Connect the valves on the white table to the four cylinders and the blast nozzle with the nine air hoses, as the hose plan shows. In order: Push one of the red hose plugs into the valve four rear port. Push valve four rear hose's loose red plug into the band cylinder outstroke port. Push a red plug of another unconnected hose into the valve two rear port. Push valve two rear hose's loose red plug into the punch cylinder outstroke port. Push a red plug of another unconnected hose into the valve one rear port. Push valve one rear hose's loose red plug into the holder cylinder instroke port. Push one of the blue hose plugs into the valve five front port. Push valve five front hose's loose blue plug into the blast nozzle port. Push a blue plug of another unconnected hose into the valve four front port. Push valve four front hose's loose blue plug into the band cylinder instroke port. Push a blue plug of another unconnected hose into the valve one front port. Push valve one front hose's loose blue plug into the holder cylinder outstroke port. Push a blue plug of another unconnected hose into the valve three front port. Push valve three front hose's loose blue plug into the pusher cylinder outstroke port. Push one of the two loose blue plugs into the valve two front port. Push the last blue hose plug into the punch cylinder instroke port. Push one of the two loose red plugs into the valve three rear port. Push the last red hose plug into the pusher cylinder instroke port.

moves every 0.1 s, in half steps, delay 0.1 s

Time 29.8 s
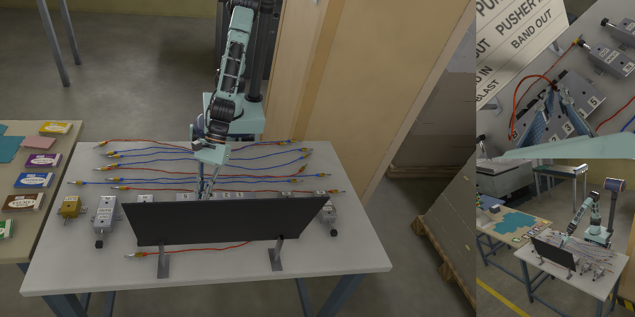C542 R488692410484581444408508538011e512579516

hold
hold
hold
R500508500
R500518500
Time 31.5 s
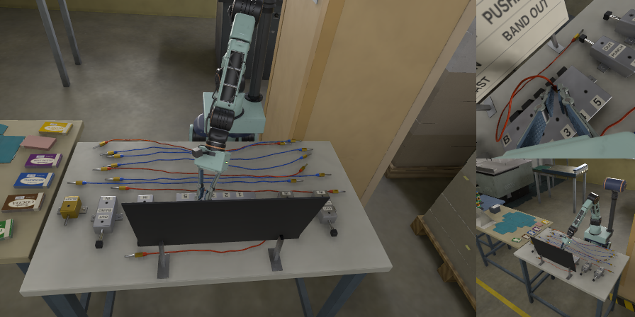C542 R488699410484579441408509538011e513582510

R500502500
R500496500
hold
R501496502
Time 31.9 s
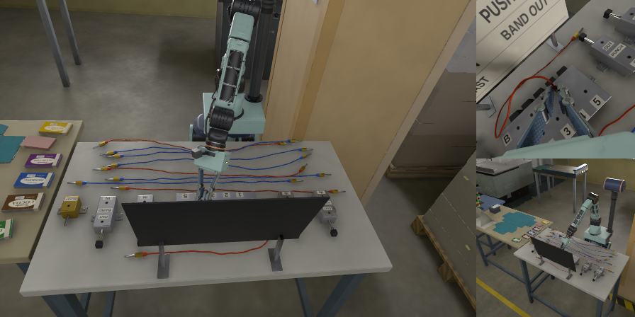C542 R488699410484581444408508538011e512581511

hold
hold
R500500500
hold
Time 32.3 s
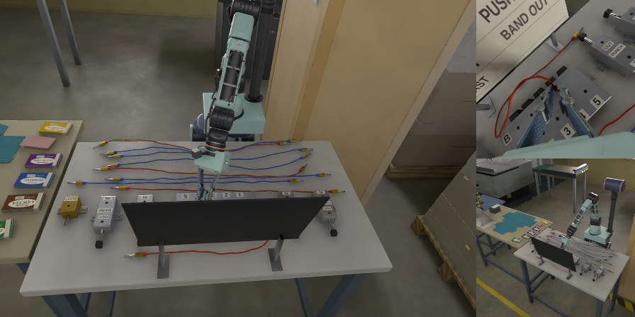C542 R488699410484581444408508538011e512581511

hold
hold
R501500502500500500513
hold
hold
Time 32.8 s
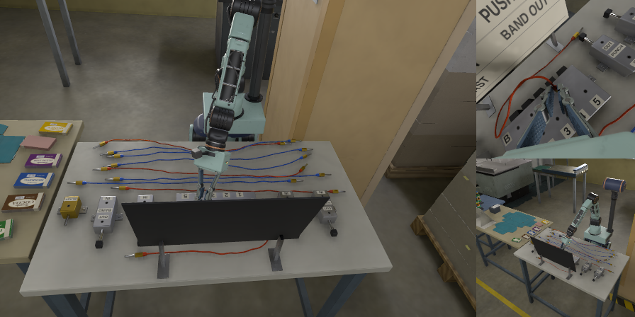C542 R488699410484581444408508538011e512581511

R500500500
R501494504
R504478513
R507460525
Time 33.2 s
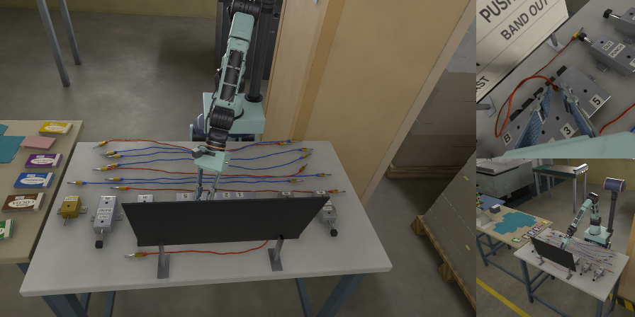C542 R488699410484581444408508538024e512581512

R509444533500496500500
R507434538502490501516
R501426533503480503500
R499426525505470503500
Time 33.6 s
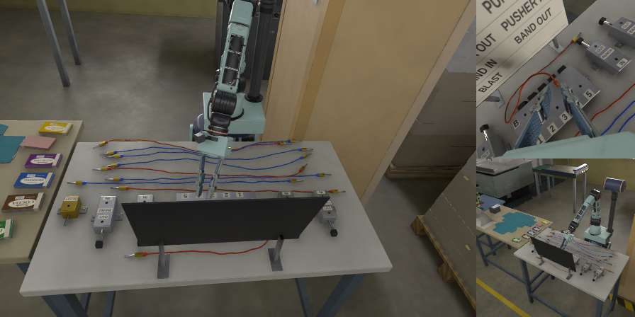C542 R490687417486581443407508535026e510577525

R494434516507466504500
R494444508505464505500
R495454504505464503500
R493462504507466502500
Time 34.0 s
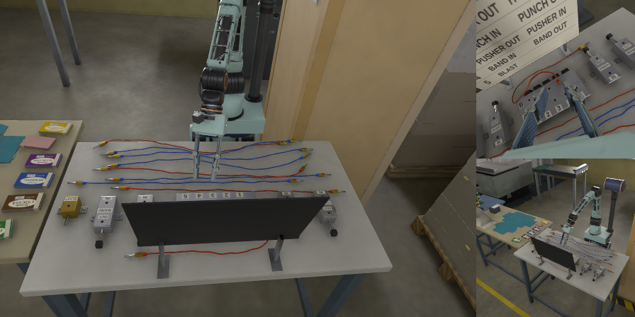C542 R489673421497583444401504512040e504574537

R490466503505464505500
R492468500505464505500
R490470501505464505500
R492472500505466503500
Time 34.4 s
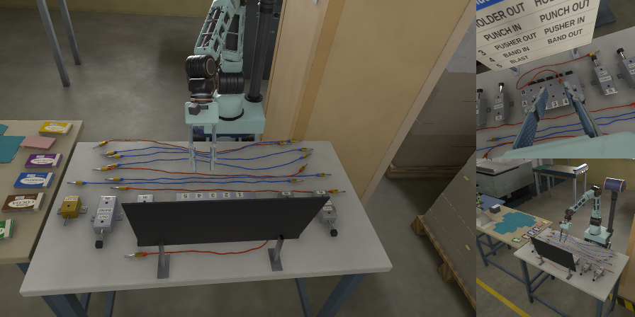C542 R487665422509586449401501485040e503575537

R492474500505470503500
R494478500503474503500
R494484500503480503500
R496488501502486501500
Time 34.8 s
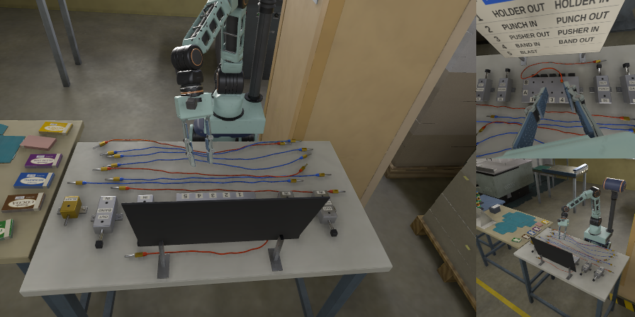C542 R485659422518588455407500463040e503575533

hold
R500500500
hold
hold
R490504494501494504496
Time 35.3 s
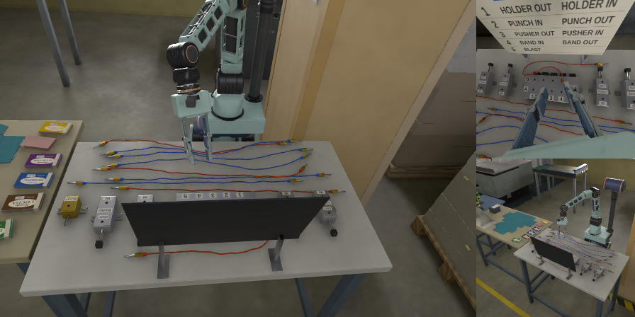C542 R485658422520588458410500457040e503575531

R480506489500488506500
R472510481501482510500
R465510479502476514500
R457512475502472516500
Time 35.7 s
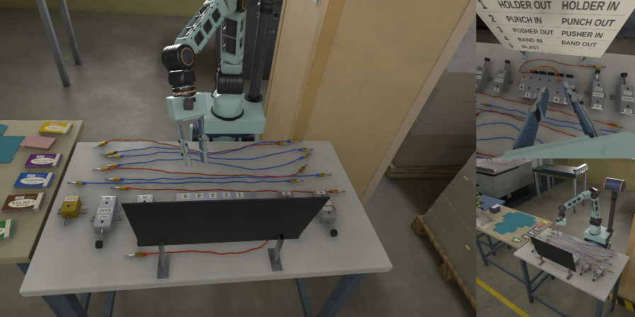C542 R481659420520589460414496450036e503576526

R455514473501470516500
R453514474501470518500
R453512474501470518500
R452512472501468518500
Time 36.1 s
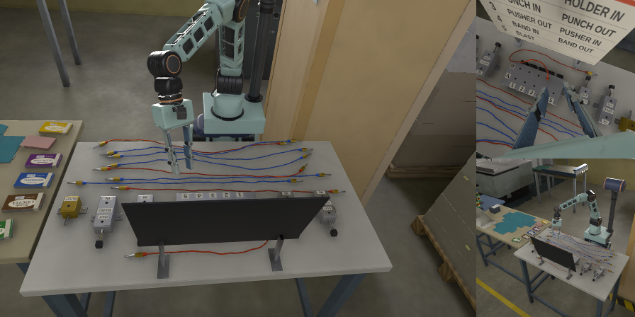C542 R471662414517592465428487432036e501580514

R452514472503470518500
R453514474501470518500e490526451
R455514473501470518500
R455514473501470518500
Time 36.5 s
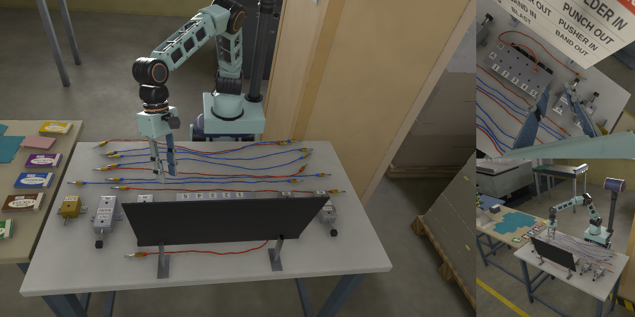C542 R461664408512595471449481416036e498585503

R452514472501470518500
R454518469501470516500
R454522469501470516500
R455528465501470518500
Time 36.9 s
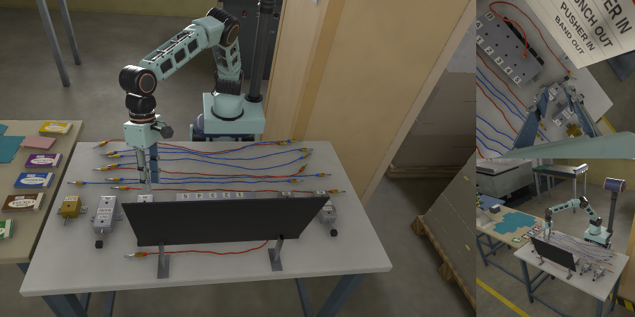C542 R452667403506596474469477408036e494592494

R457534460501470518500
R461540457501470518500
R458542456501468516500
R458542456501468516500
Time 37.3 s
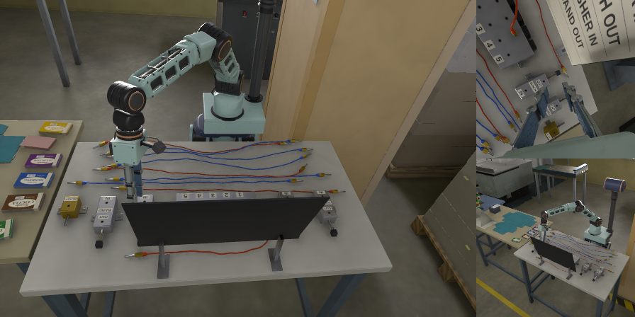C542 R441675394499597477498477403036e488600485

R458544456501470518500
R468552453501470518500
R474560453501472516500
R491566455499478513500
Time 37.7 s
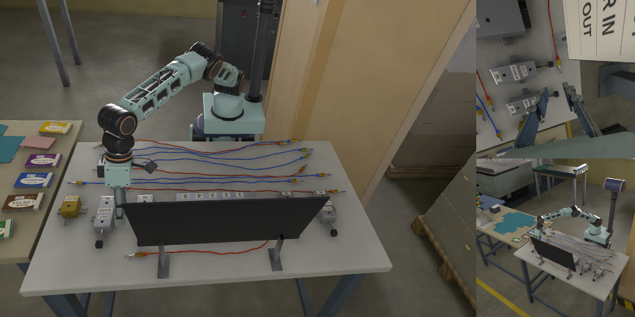C542 R433685384492597478524481405036e483613476

R507566460498484509500
R514552469498490507500
R511536480499494504500
R507518490
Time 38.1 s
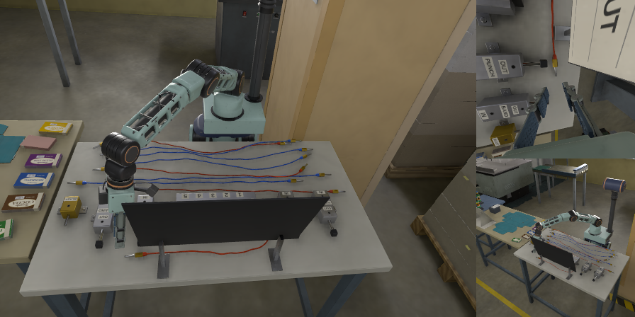C542 R433699376488597477538483409036e482622470

hold
R500500500
hold
R500502500500500500480
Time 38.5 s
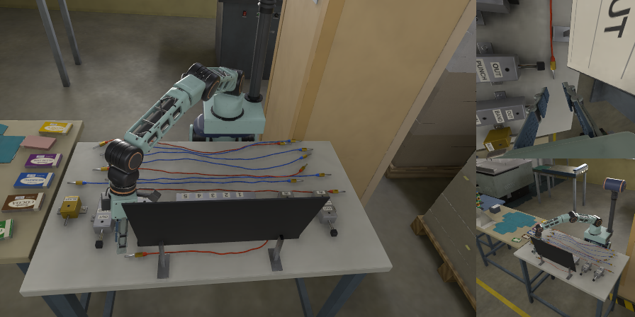C542 R433701374487596477539483410036e482624469

R502506499
R504514501
R504520499
R506522498
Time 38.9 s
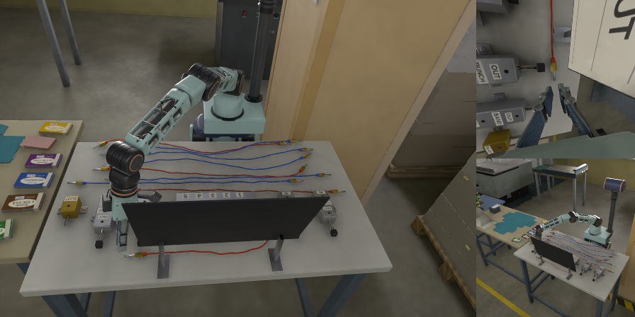C542 R434703374487596477539483409016e482624469

R506526498
R506528498499502502500
R505526495
R505522495500500500500e508512491
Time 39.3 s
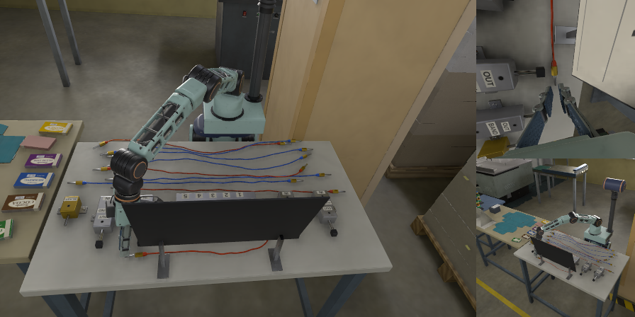C542 R435709374486596476539483409016e483625468

R503518495
R501514498
R501510498
R499506498
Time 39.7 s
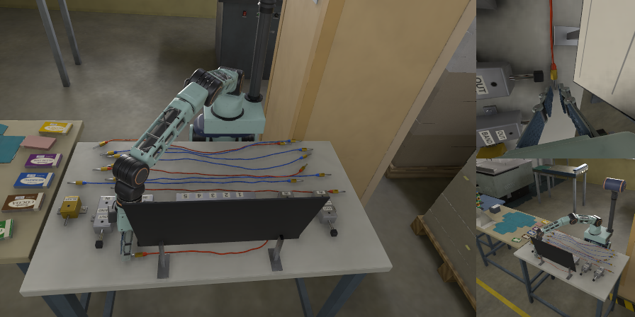C542 R436712373486596476539483409016e484627466

hold
hold
R500500500500500500484
hold
hold
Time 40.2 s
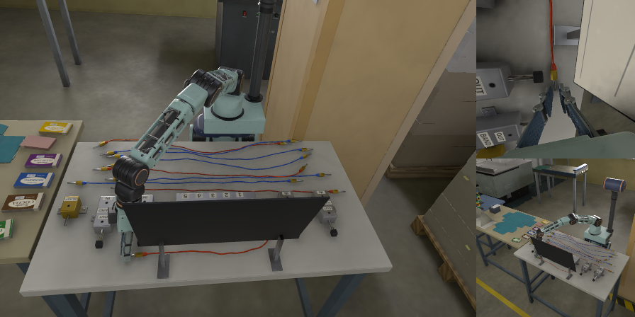C542 R436713373486596476539483409014e484628466

hold
hold
hold
R498500499
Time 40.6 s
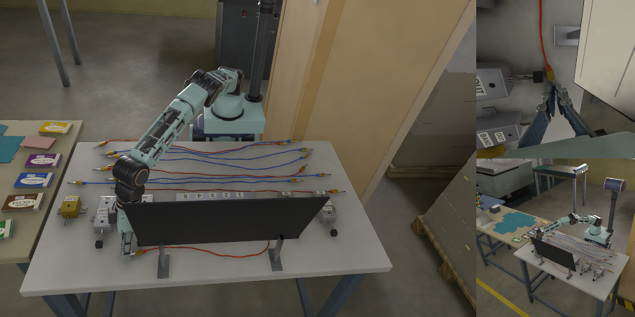C542 R436713373486596476539483409005e484628466

R482498497497496503500
R467498493496492507500
R459496489494492508500
R459496487494492508500
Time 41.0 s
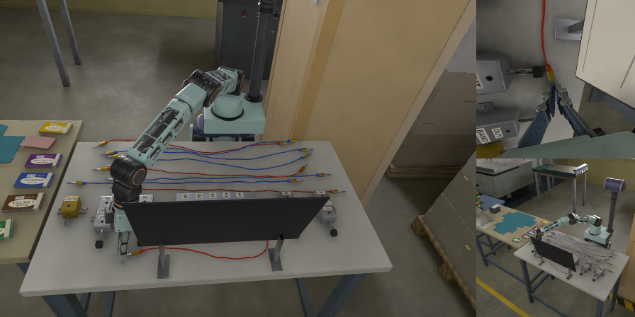C542 R432713372485596475542483411005e483628466

R459496489494492510500
R460496491493492510500
R461496488492490509500
R459496489494490508500
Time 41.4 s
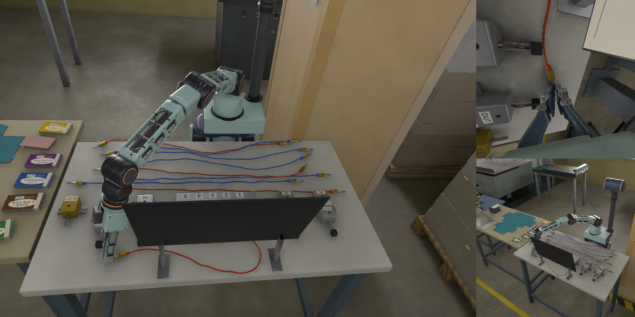C542 R423712369480593469548482414005e479630467

R459496489494492508500
R464496490494492508500
R476498494
R491500498499498502510
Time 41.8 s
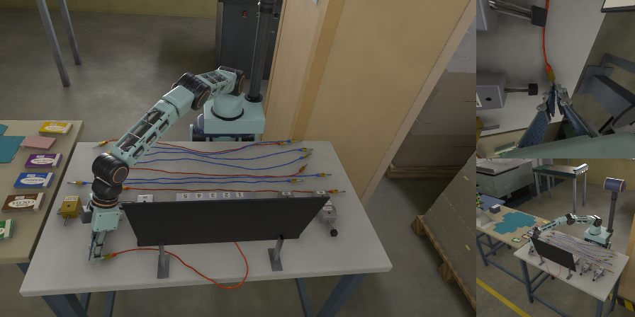C542 R416711367478591464554481418005e474632467

hold
R502498499
hold
R500500500
